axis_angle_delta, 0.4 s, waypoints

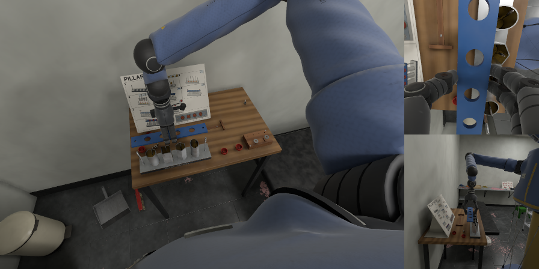R 614 -76 157, 2 0 -100, -99 14 -2, 46, tips 0 -32 182, 15 37 183, -15 36 183. Head -22 53. Camera 126 -33 782, 55 -22 -81, -38 -92 0

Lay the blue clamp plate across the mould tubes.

position: -2.2 0.2 0.3; rotation: -0.42 0.54 0.73 0.7; gripper: 3.1; thumb: 0.0 1.8 -0.4; index: 0.0 -1.5 -0.3; middle: 0.0 -1.5 -0.3
